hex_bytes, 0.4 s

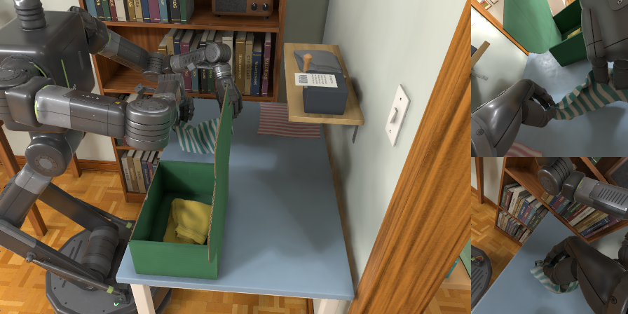R -190 719 1098, 0 100 0, 4 0 100, 0, tips 16 41 123, 21 56 125, 4 56 125, -12 52 122, -28 54 109. L -27 721 1133, 0 100 0, -36 0 93, 0, tips 17 -42 123, 21 -58 125, 4 -56 125, -12 -52 122, -28 -55 109. Base. Camera 1623, 1 62 78, 100 -1 0

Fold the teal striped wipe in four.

9187E57FC8008007C4FFF8008008008008008008008008008008008008008008008DF73D7FC7FA7FCA00FFF800800800800800800800800800800800800800800800800800800
